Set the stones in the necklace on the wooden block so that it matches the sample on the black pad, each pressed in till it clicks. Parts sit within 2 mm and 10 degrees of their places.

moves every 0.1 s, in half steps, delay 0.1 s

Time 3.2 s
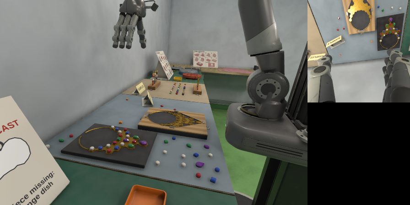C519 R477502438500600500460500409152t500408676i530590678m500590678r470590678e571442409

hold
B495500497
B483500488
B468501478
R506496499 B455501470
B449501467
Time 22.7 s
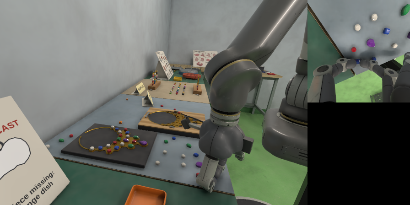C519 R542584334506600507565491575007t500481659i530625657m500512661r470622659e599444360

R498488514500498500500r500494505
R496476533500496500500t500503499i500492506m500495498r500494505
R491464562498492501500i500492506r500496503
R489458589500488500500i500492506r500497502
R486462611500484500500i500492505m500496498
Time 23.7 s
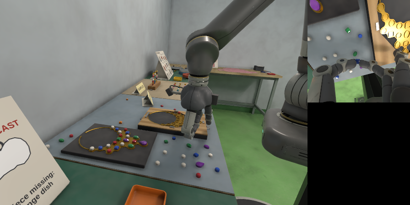C519 R534573381504600507546492588006t500482658i530603673m500511660r470607670e606439377

R485500613503486501500i500499500r500494503
R487500599503488501500
R489502571503490501500
R494504543502494499500i500498500r500498501
R495502518
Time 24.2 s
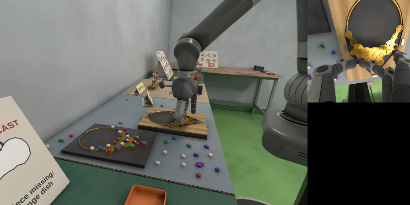C519 R531573404504600508537492593006t500482658i530602673m500511660r470601673e602441381

R498502505501500502500
R500504500
hold
hold
hold
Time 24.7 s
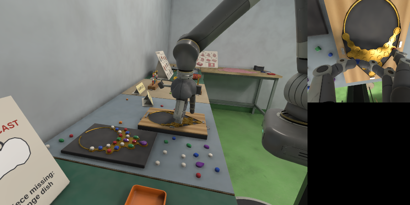C519 R530574405503600508536492593006t500482658i530599673m500511660r470600674e601441381

R502502499502480499500
R503506501502464499500
R503510501500476500500
R500512500
R499514498
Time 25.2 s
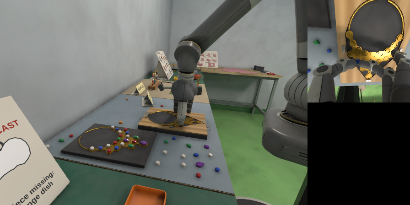C519 R530575405502600509520491598006t500482658i530599673m500511660r470600674e601441382

R500514500
R500512500
R500508500
R500502500500498500500
R500502500
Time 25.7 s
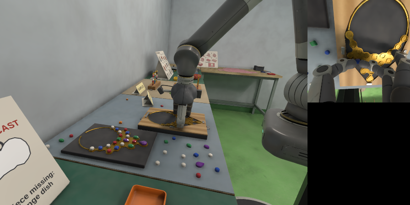C519 R530578405502600509519490598006t500482658i530600673m500511660r470600674e599442382

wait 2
R500500500m500496498
Rt500501500m500499500
R500498500t500499500m500501500
Rt500498500m500502500
R502494504496500502500t500496500m500504500
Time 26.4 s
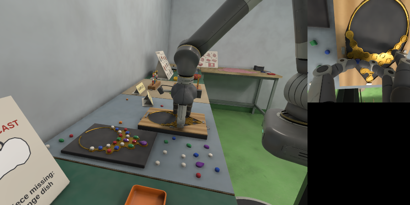C519 R530578405502600509519490598006t500482658i530600673m500511660r470600674e599442382

R502490508494500501500t500498500
R504490514489500501500i500507496m500504500r500507496
R504494518487500502500t500501500i500516491r500515491
R502500514490500502500i500518489m500502500r500516490
R502508508r500515490
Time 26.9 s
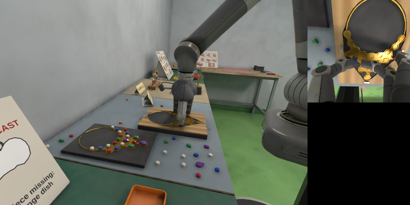C519 R531576408501600502519498598013t500479658i530606670m500516660r470606670e600441384

R501516502i500510492r500511492
R501518502r500507494
R501516502i500505496
R502514504r500503497
Rt500499503r500503497
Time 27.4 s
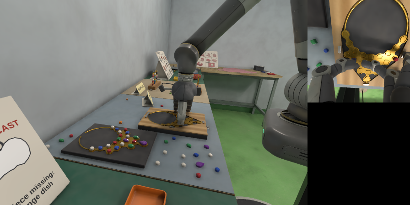C519 R531578408500600500519500598012t500481655i530623658m500517660r470620661e599442385

Rt500499504r500503497
R502510504502502499500t500494505m500505500r500503497
R502502504t500486505m500511500r500503497
R502492504502500499500t500484505i500501500r500503497
R500480496t500484504
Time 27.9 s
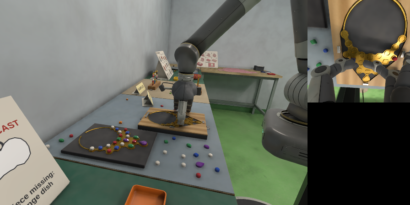C519 R531577409500600500520500598029t500473658i530624657m500525660r470619662e600441385

R500474487502496499500t500488502r500503497
R502480462502488499500t500500499r500503497
R503490432504482498500t500504498r500503497
R505498403504474500500t500506498i500501499r500504496
R505498385504468500500
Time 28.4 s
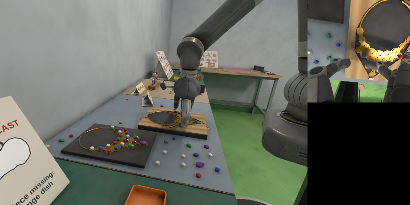C519 R532573394500600502506498600036t500468658i530623658m500528660r470615665e606439382

R509500379504466500500r500506495
R508500377504466500500i500502498
R508500377504466500500
R507502379504466500500r500505496
R507514397503472501500r500505496
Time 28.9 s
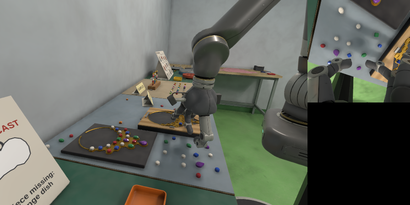C519 R535573361498600508473492596035t500470658i530623659m500528660r470618663e608439374

R504522420500478500500r500505496
R502524453500486500500r500504496
R501520479r500503497
R502512495
hold
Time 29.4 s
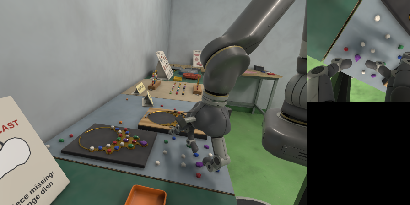C519 R536578348497600509463491592034t500470658i530623659m500528660r470624657e604441370

hold
R499510503t500504500i500502498m500496500
R499520503498502501500t500505500m500495500
R498524501m500495500
R500520500t500504500m500495500
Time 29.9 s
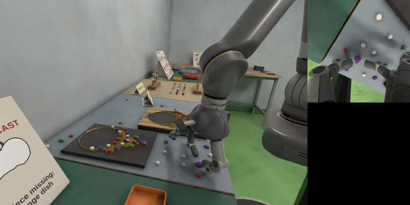C519 R536581349497600508464491593028t500473658i530622659m500524660r470624657e602441370

R500514500m500495500
R500508500t500503500m500495500
Rt500503500m500495500
Rt500504500m500495500
Rt500504500m500495500
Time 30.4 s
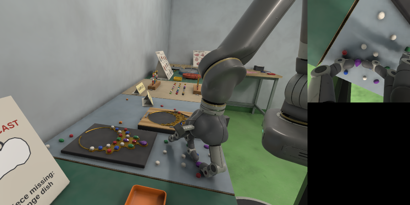C519 R535584349497600508464491593016t500478658i530622660m500517660r470624657e600442369

Rt500504500m500495500
Rt500500499m500499499
R501502502t500501498i500502498m500497498r500498502
R501500502500498500500t500502498i500497502m500495497r500493506
R502490508500490500500i500494505
R504476518500478500500t500503499i500494505m500495498r500492506
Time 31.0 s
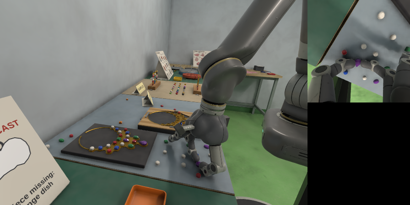C519 R536584349497600508462492592012t500479658i530618663m500514660r470621660e601442370

R509464533500460500500i500496503r500492506
R513458547500442500500m500495498r500492506
R514466553500434500500i500498501r500492505
R515478555500434500500i500498501r500492505
R515484555502434499500i500497502r500493504
